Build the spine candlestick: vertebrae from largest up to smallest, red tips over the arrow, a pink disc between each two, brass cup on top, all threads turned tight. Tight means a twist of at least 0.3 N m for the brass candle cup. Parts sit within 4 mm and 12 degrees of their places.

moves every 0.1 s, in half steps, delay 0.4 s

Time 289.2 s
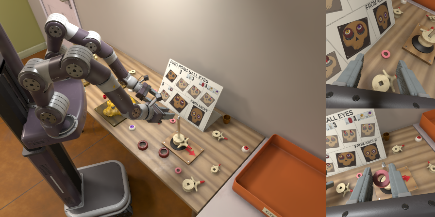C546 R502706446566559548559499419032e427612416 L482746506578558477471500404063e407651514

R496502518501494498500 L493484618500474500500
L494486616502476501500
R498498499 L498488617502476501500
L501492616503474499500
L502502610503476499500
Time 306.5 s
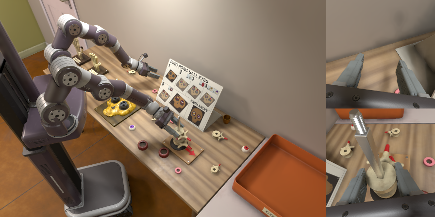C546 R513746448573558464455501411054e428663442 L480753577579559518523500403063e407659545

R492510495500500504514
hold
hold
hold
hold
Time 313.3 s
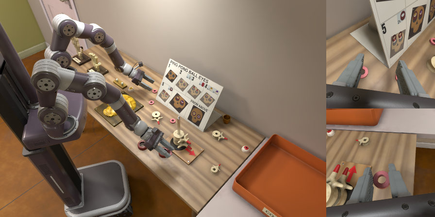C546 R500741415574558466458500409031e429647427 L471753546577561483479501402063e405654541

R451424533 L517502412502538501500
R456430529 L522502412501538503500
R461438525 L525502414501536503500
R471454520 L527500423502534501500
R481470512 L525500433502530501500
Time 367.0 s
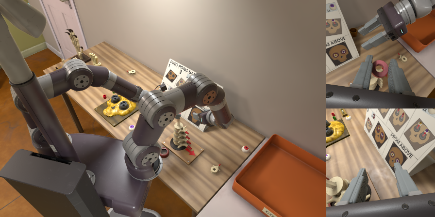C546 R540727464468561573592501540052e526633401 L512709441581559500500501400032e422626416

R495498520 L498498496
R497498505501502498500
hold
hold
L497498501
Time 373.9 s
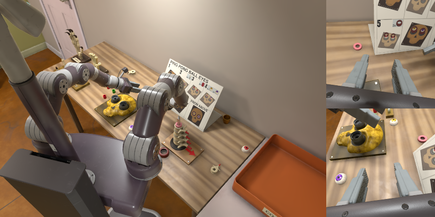C546 R479745503438558553565500576052e501655434 L457739526573559534542500409046e401656459

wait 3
B502501500
B506505500
B513511500
B520516500
B526522500
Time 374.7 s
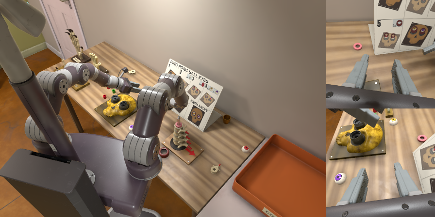C546 R479745503438558553565500576052e501656434 L457739526573559534542500409046e401656459

B532527501
B538531501
B543534500
R498498499 B546538500
B549541501
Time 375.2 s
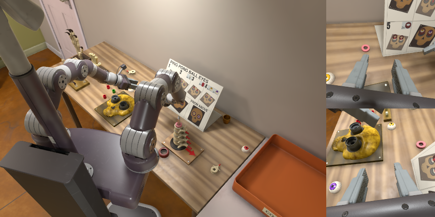C546 R475745512438558553565500576052e497656444 L453739535573559534542500409046e397656468

B552543501
B554544500
B554544500
B554544501
B553543501
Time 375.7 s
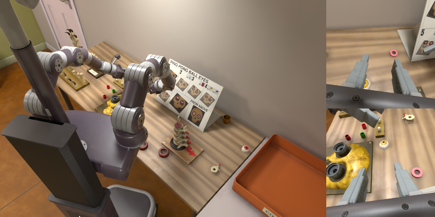C546 R462745540438558553565500576052e484656471 L440739563573559534542500409046e384656496

B551542500
B548539500
B545536501
B541533501
B535529500
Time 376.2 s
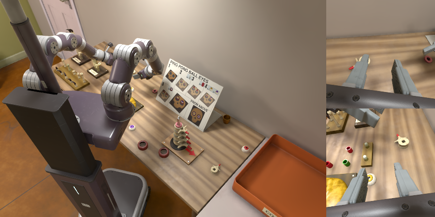C546 R446745575438558552564500577052e468655506 L424739598573559534543500409046e368656530

B529524500
R501496494500500500500 B523519500
B516514500
B510508500
hold
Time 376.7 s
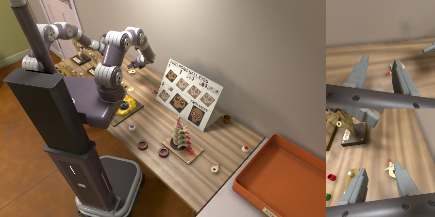C546 R433745603438559552564500577052e456655533 L411739625573559534543500410046e356656557

hold
hold
hold
hold
R501514503
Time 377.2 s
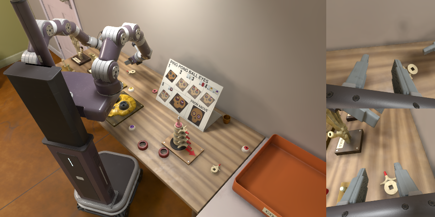C546 R429745612438559552564500577052e451655543 L406739634573559534543500410046e352656567

R502528504
R505546508
R507560511500498500500
R508564510
R507560507
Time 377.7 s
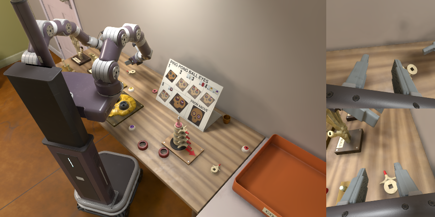C546 R429746612438559552564500577052e452657543 L407739634573559534543500410046e352656567

R502552504
R500542500
R501530498
R501520498
R501508498
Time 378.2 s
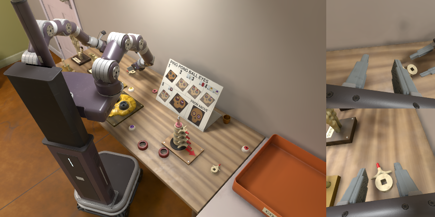C546 R431762615437559551563500578052e453673545 L407739634573559534543500410046e352656567

R499502497
hold
hold
R499498497500500500495
hold
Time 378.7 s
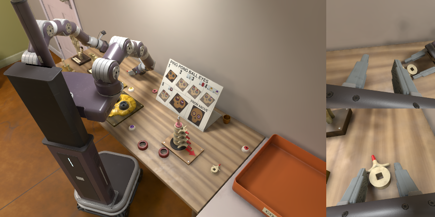C546 R431770615437559551563500577052e453681545 L407739634573559534543500410046e352656567

R499498497500500500495
hold
R498496499500500500495
hold
R498498499500500500495
R499498497
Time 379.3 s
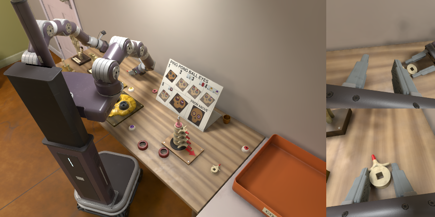C546 R431770615437559551563500577042e453681545 L407739634573559534543500410046e352656567

R499488497500500500495
R499470497
R506452494498504499500
R516436489497508498500
R532430480492516497500
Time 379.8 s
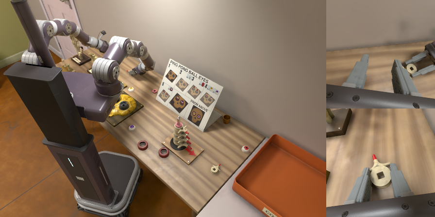C546 R431770615437559551563500577037e453681545 L407739634573559534543500410046e352656567

R548432471489526495500
R559434466489532495500
R564434462489536495500
R565436460488536497500
R565438460489536495500
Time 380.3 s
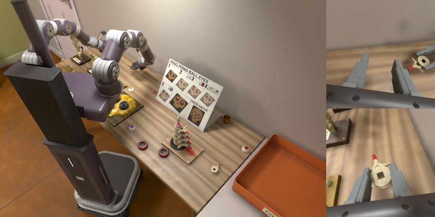C546 R437755612444562555571502570037e454665543 L407739634573559534543500410046e352656567

R563438459490536496500
R562438456490538496500
R562440456492538497500
R562438456493538496500
R560440453492538497500
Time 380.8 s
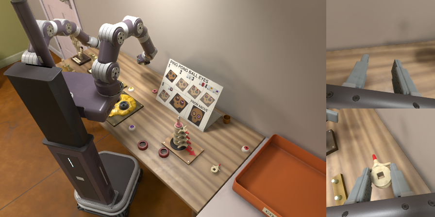C546 R454738602466569564590504543037e456642533 L407739634573559534543500409046e352656567

R558440452492538497500
R556440448494538499500
R554440447493538500500
R554442444493538500500
R552444443491538499500
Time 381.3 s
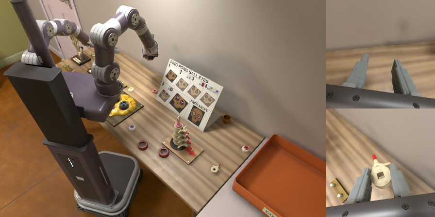C546 R471722589491574567600504509037e455624519 L407739634573559534543500409046e352656567

R550448439493538500500
R545456439493538500500
R545462436492540502500
R543470435492540502500
R541480434493538500500
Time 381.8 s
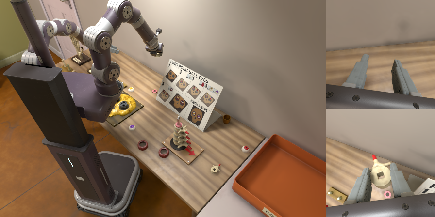C546 R485707575514578561596504474037e450609506 L407739634573559534543500410046e352656567

R541488434493538500500
R537494433493538500500
R535500432493540500500
R534502430493540500500
R533504428493540500500
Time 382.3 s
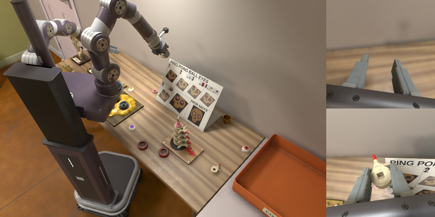C546 R497699557532581549581503442037e446600497 L407739634573559534543500410046e352656567

R532504430494538499500
R530504429494538499500
R528506428494540499500
R525506429495540497500e500508493
R525506429495540497500e505504496
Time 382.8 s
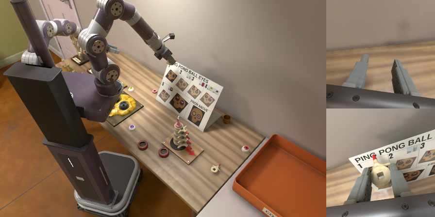C546 R506700539545584530556500417037e444599492 L407739634573559534543500410046e352656567

R525504429495540497500e510502499
R523504429494538494500e513502501
R521506428494538494500e517502503
R519506427495538492500
R518504429495540492500
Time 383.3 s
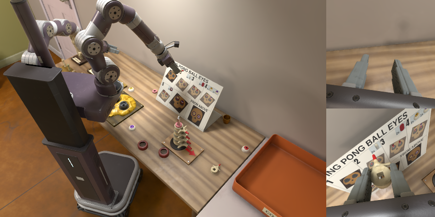C546 R513701520554584509523496403037e444601489 L407739634573559534543500410046e352656567

R518504429495540492500
R517504431495538490500
R517504431495538490500
R514504431496538488500
R513504430496536488500
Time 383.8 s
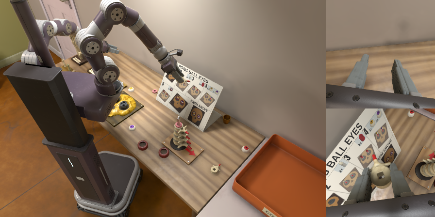C546 R519703502557581486488492401037e447602488 L407739634573559534543500410046e352656567

R512504432494536487500
R511504434494538487500
R509502433495536485500
R506502433495536485500
R503504434493536484500
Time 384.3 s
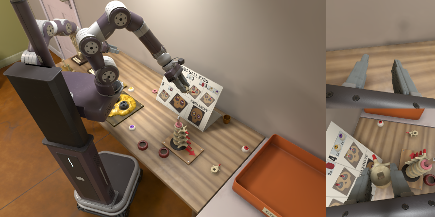C546 R523705483556574464455492411037e451607488 L407739634573559534543500410046e352656567

R501504437493534484500
R500502443492530486500
R498500454493526489500
R498500466496518491500
R498498480497510493500
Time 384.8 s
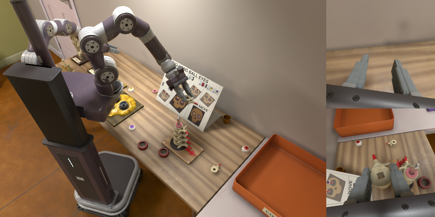C546 R525707466550565443427496432037e457612487 L407739634573559534543500410046e352656567

hold
hold
hold
R487502487
R471506475
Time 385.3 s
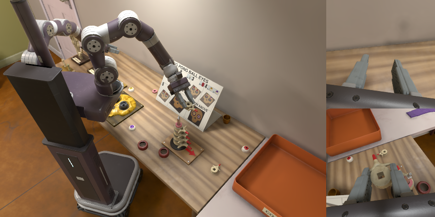C546 R525707457544559432416500445037e461616486 L407739634573559534543500410046e352656567

R457508464
R451510458502502501500
R456508461
R467508473
R482514487
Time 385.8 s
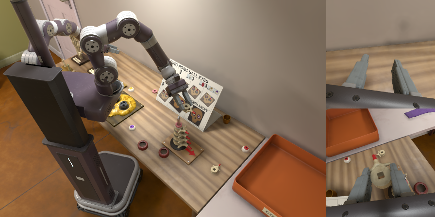C546 R521708454545558432417500445037e459616485 L407739634573559534543500410046e352656567

R493520496
R498524499
R498522499
R498512499
hold
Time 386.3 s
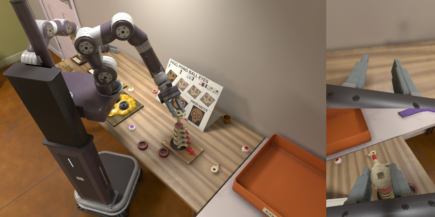C546 R513712447544559432416500446037e455616482 L407739634573559534543500410046e352656567

hold
R498510499
R499524497e520516503
R497534498e530522505
R497538498e530522505
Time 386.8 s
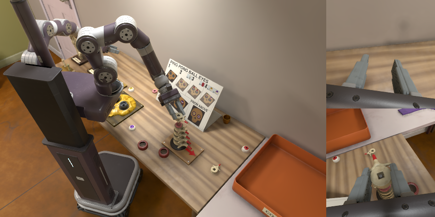C546 R513716447544559432416500446037e458619482 L407739634573559534543500410046e352656567

R497532498
R497524498
R497516498
R497514498
hold
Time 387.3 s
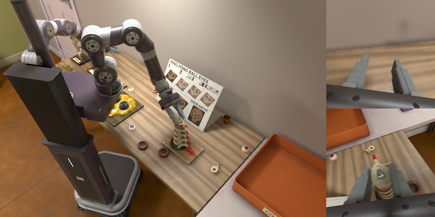C546 R513723447544559432416500446037e463624483 L407739634573559534543500410046e352656567

R494504499502500501514
hold
hold
hold
hold
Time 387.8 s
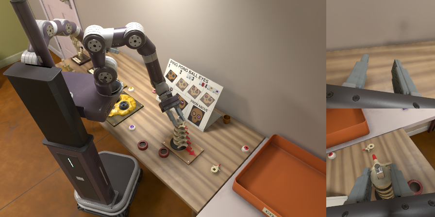C546 R513727447545558432416501446037e465628483 L407739634573559534543500410046e352656567

R498498499
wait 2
R492486509 L511500486500504500500
R482474524 L525502471500508500500
R475460541 L540506454500512500500
R471450558503500502500 L555508442500516500500
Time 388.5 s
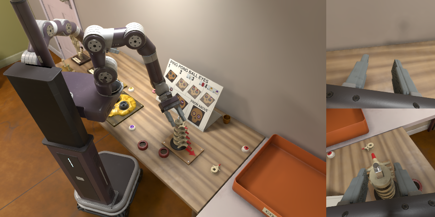C546 R513727447544559432416500446051e465628483 L407739634573559534543500410046e352656567

R485454578511500509500 L565512430500518500500
R499462596519500514506 L572512422501520498500
R512472606526498519500 L574512419501522498500
R517478609529498518500 L573512421498522499500
R520480611531498519500 L573512421498522499500
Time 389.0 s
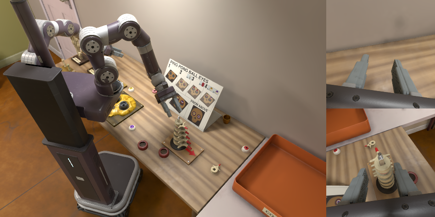C546 R508718458543561434416500445051e460620488 L417741623576559527533500406046e356656565

R522480613530498521500 L573512421500522500500
R524478614530498521500 L573512421500522500500
R524478614532498520500 L571512419500522500500
R524480614532498520500 L571512419501522498500
R522480613532498520500 L571512419499522497500
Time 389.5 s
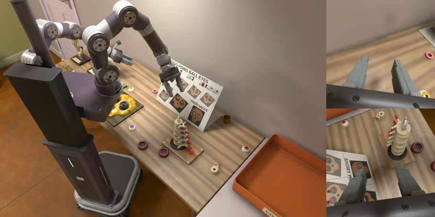C546 R512712487532581452417500444057e457609495 L437745602580559511514500401046e367657558

R519478613531498522500 L570512421498522499500
R521478614530498521500 L568512420500522500500
R519486606529498518500 L567512422500520500500
R516492595527498517500 L565512425498520499500
R512494571522498514500 L553512437499518497500
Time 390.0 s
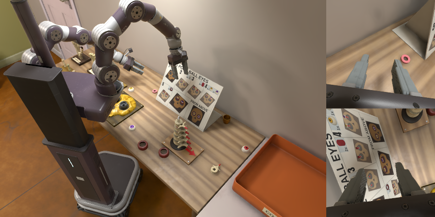C546 R518707518516596477418500443057e463607501 L457749580581559495494500400046e379661552

R506496546514500508500 L541514453501514498500
R501496522507500504500 L521520473
L504522490
R497498501 L497514498
hold
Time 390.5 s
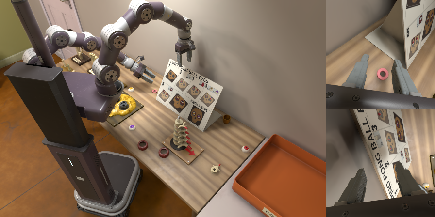C546 R523704542501600498419500441057e472612508 L474753561578559480476500403046e390668545

hold
hold
L498510496
L497526493
L495538492
L494546491500502500500
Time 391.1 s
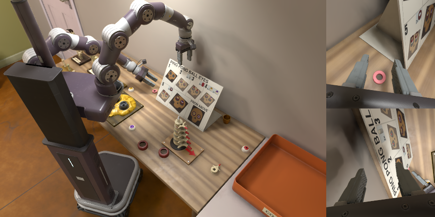C546 R523704544500600500419500441057e473614509 L476757559578559479474500403046e392673544

L495544492
L496538495
L497528498
L497518501
hold
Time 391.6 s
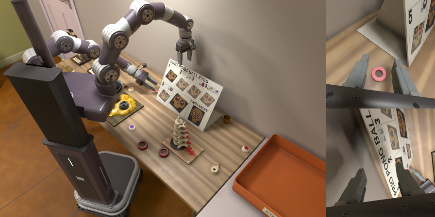C546 R523704544500600500419500441057e473614509 L476765558578559479474500404046e392680543

L498500499
hold
hold
L498500499500500500495
hold
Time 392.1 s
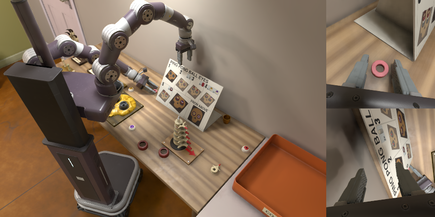C546 R523704544500600500419500441057e473614509 L476772558578559478473500404046e392687543

L498500499500500500495
hold
L497500498500498500495
hold
L498500496500500500495
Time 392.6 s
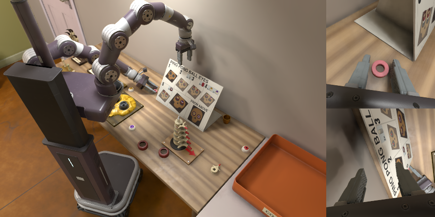C546 R523704544500600500419500441057e473614509 L476772558578559478473500404036e392687543

hold
L498490499
L498474499
L498446499
L498422496
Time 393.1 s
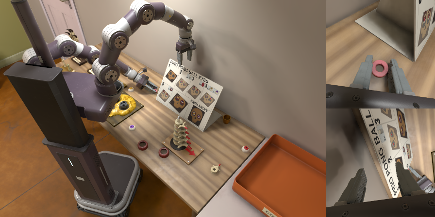C546 R523704544500600500419500441057e473614509 L476772558578558479474500403032e392687543

L498402496500498500500
L498392496500496500500
L499388494499494502500
L498386492499492502500
L498384492498490499500
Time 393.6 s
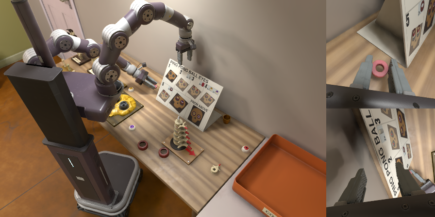C546 R523704544500600500419499441057e473614509 L476759558579558480475500403032e392677543

L496386491498488499500
L495390492500488500500
L497398493500490500500
L497418493500492500500
L498442496500494500500
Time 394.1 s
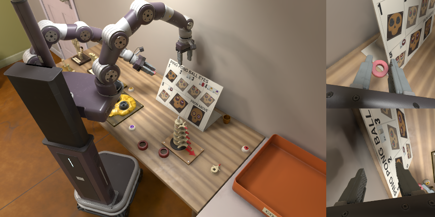C546 R523704544500600500419499441057e473614509 L475730557580558486483500401032e389650539

L499464497500496500500
hold
L497496498
hold
hold
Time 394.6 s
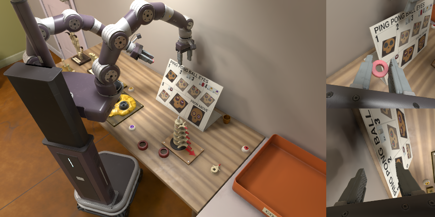C546 R523704544500600500419500441057e473614509 L475709556581559493491500400032e383631532

hold
hold
L497498498
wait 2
B499499499
B494496492
B485491480
B474484466
B464478453
